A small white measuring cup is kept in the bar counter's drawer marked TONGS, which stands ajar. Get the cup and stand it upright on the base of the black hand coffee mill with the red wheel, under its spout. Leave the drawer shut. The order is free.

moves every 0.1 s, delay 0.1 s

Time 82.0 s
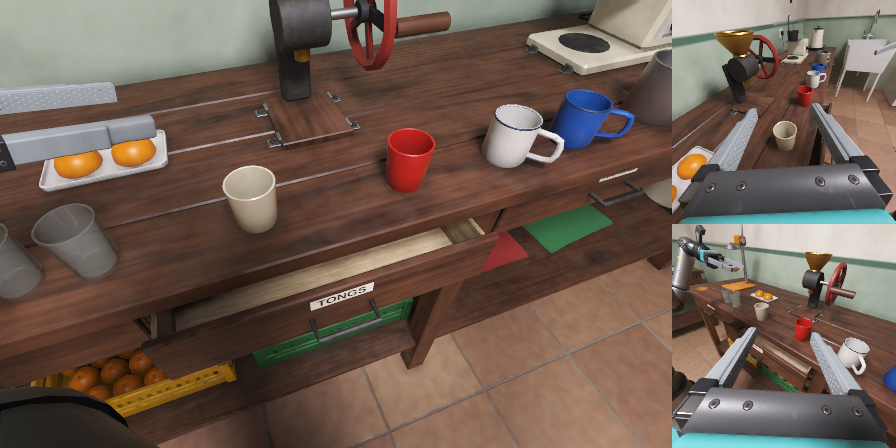C548 R573548309418522553555502584080e600573226 L454544325571524566569496428080e420586247

hold
R498503500498501501500
R495507500496502501496
R491513499492505503500
R488520499488508505496
R485524499486509506500
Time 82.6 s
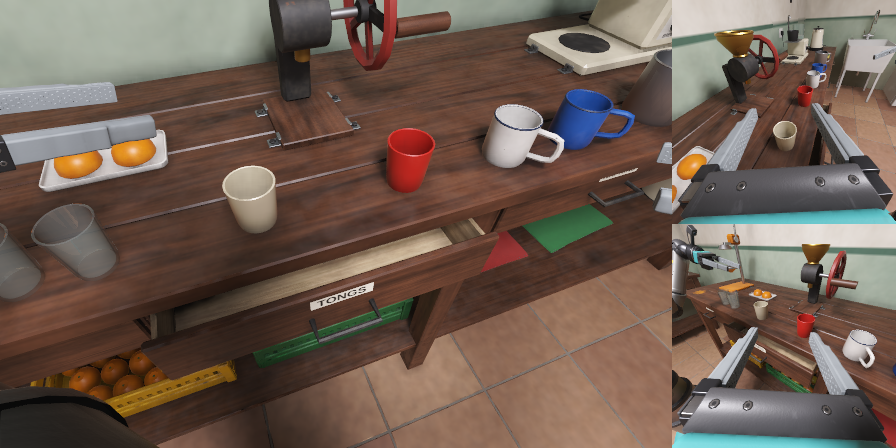C548 R570554309421524556560514579073e599575221 L454544325571524566569496428080e420586247

R484526500485510506497
R484526500485510506500
R484525499486510506497
R483525499486510507500
R483525498485510507497
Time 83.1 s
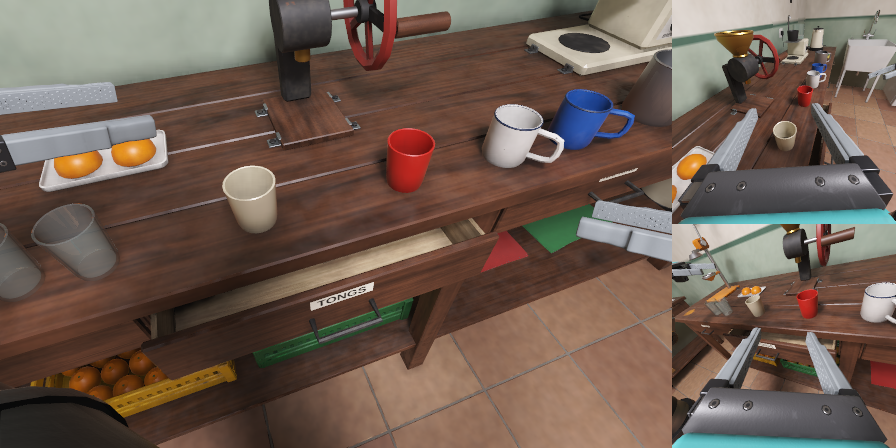C548 R561568308428532562569541559067e595580212 L454544325571524566569496428080e420586247

R483525498485510507500e490509488
R483525498486510508497e489509489
R482524498486510508500e489508490
R482524498486510508496
R481524497486510508500
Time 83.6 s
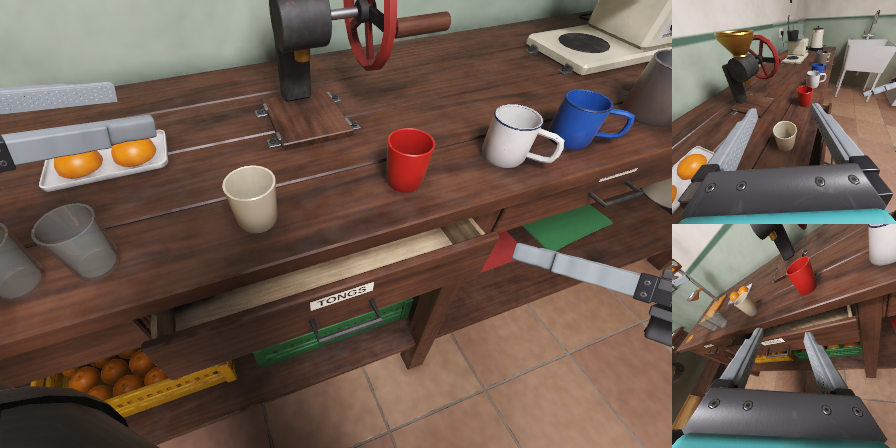C548 R551581307435539565570564531057e590584206 L454544325571524566569496428080e420586247

R481524497486510508497
R481524497486510508500
R480524497486509509496
R479524496486509509500
R479523496486510508497
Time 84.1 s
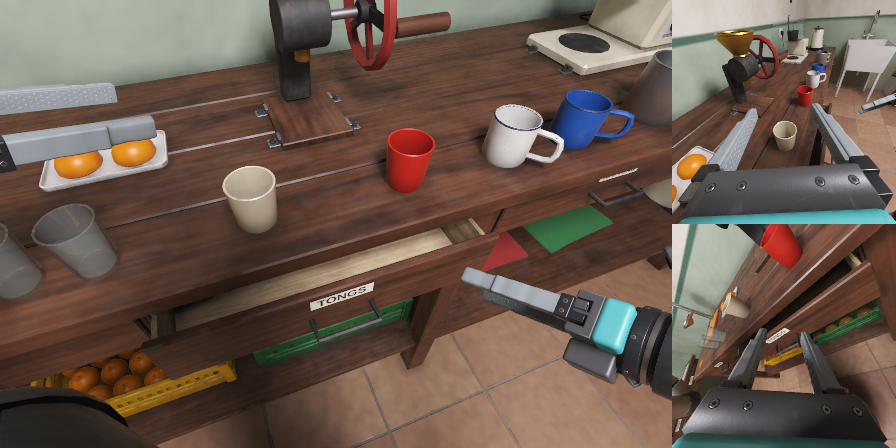C549 R541594305440546565561579501050e582589203 L454545325571524566569496428080e420586247

R479523496486510508500
R479523496486509509496
R479523496486509509500
R478523495486510508497
R477522494486510508500
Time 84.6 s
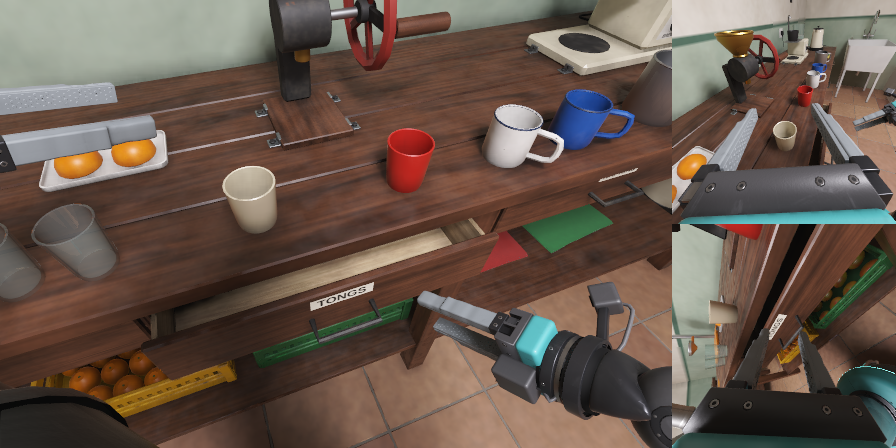C549 R529606303444554563546584470040e570595202 L454545325571524566569496428080e420586247

R476522494486509508496
R476522495486509508500
R477522495486509508500
R480518495488508506500
R486513496491506504500
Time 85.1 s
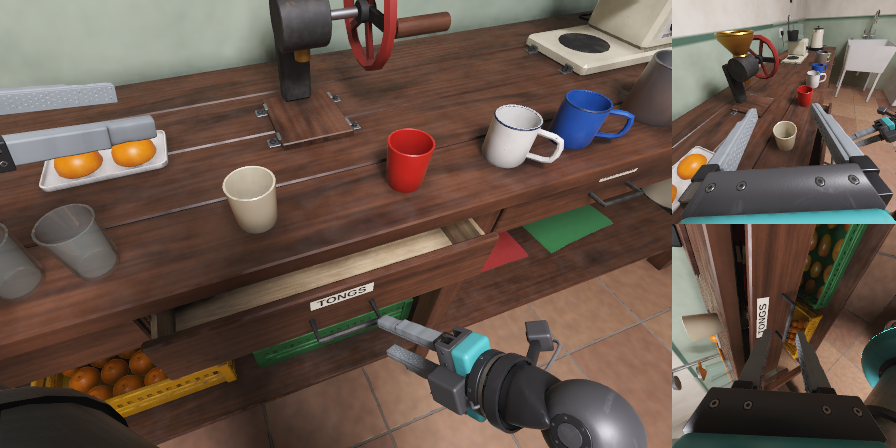C548 R517617300445561557526578443036e555598201 L454545325571524566569496428080e420586247

R492507498495504502500
hold
hold
hold
hold
R497504504500499500497
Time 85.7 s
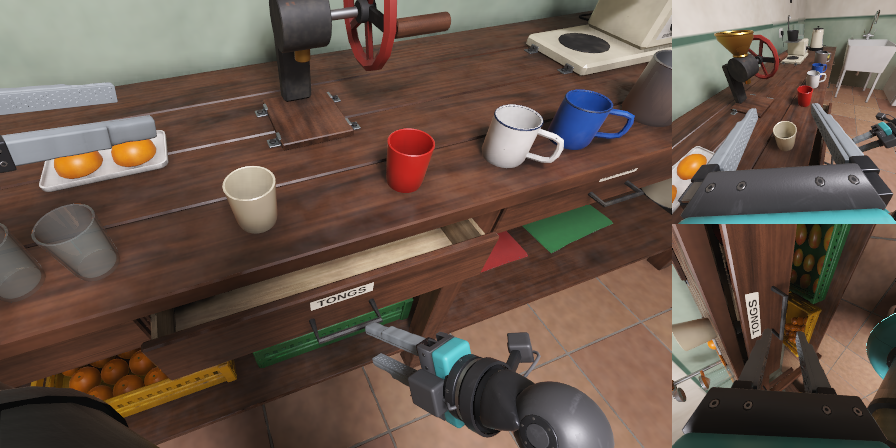C548 R515619300446562557523576439036e553599201 L454545325571524566569496428080e420586247

R494509509500500500495
R489514514
R486517517500500500500
R487516516
R489513513
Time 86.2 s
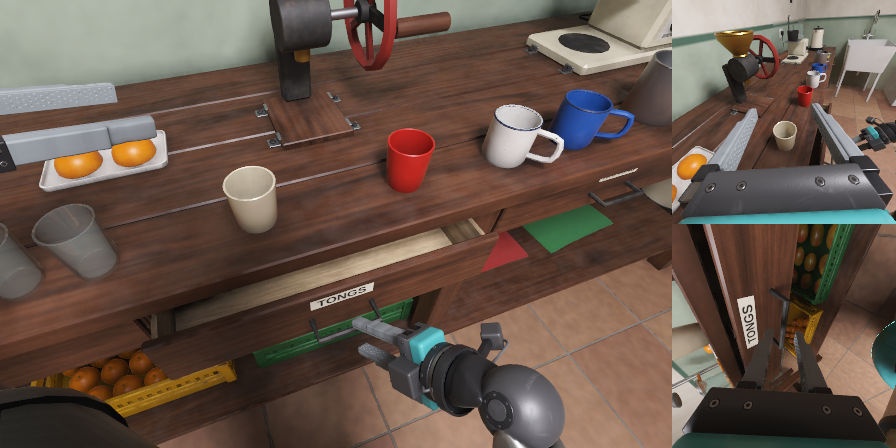C549 R509626307446562556523576439031e549600207 L454545325571524567569496428080e420586247

R491510510
R493507507
R497504504
hold
hold
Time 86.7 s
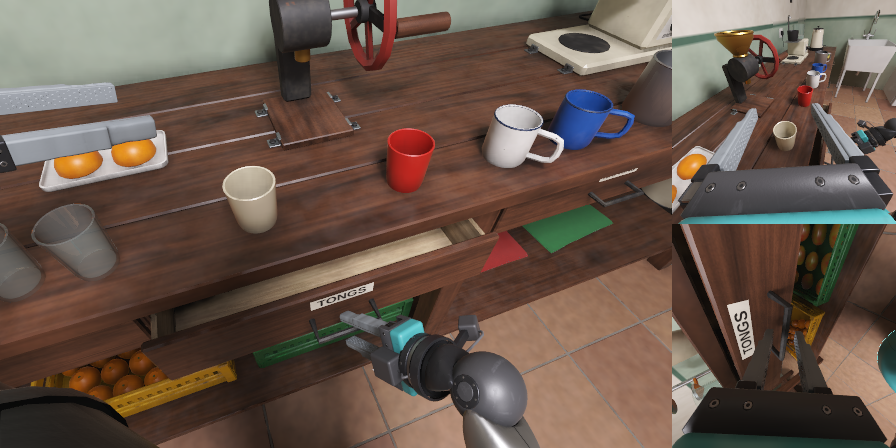C548 R506629310446562556523576439031e546600210 L454545325571524566569496428080e420586247

R500500500500500500469
hold
hold
hold
hold
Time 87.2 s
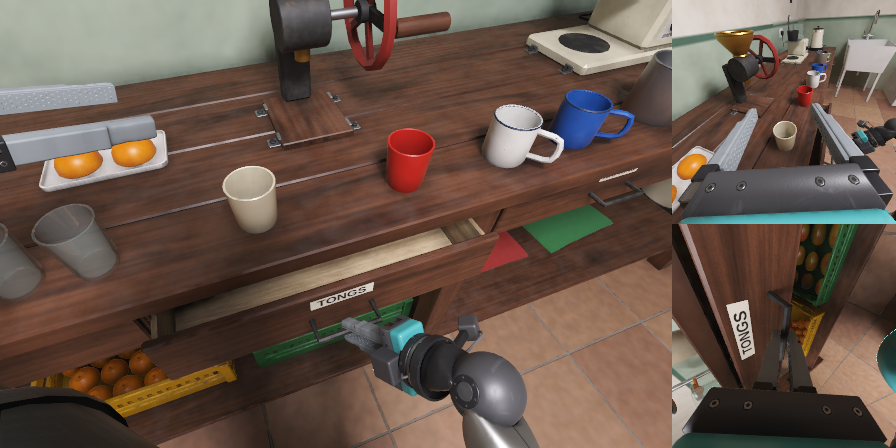C548 R506629310446562556523575439010e546600210 L454545325571524566569496428080e420586247

hold
R500500499
R503500491
R507500480
R513500466
R516500456
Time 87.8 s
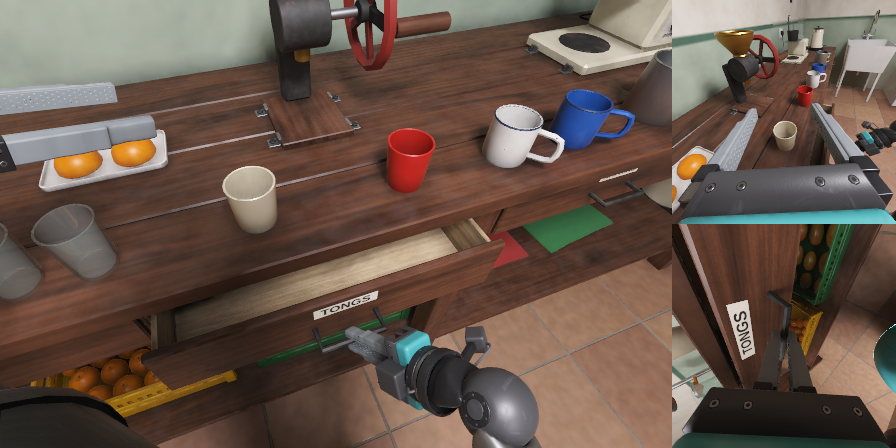C549 R509629302446562557523576439010e549599202 L454545325571524566569496428080e420586247

R518500452
R518500452
R518500453
R518500453
R518500452
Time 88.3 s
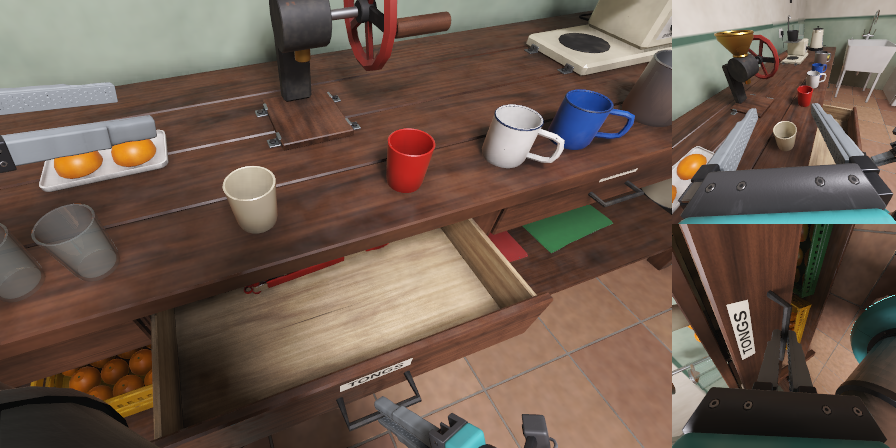C549 R519629277446562557522576439010e558588176 L454545325571524566569496428080e420586247

R517500454
R514500464
R509500475
R505500488
R502500496
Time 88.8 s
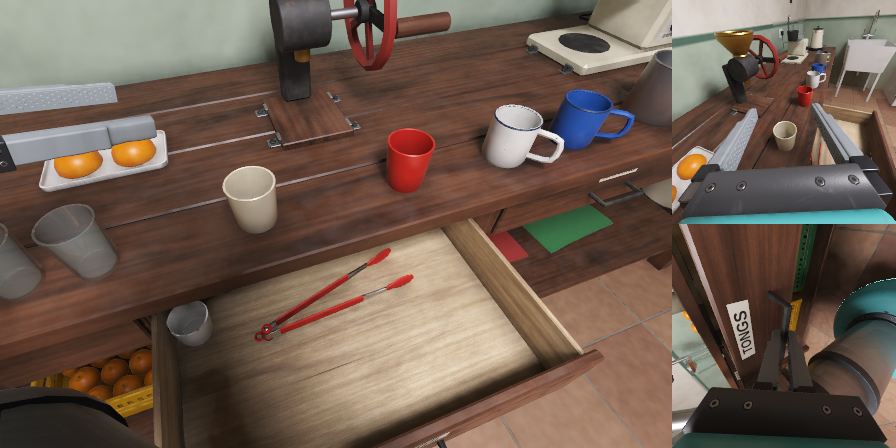C549 R525629260446562557522576439010e566574162 L454545325571524566569496428080e420586247

hold
hold
R501500499500499500520
hold
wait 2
R499500500
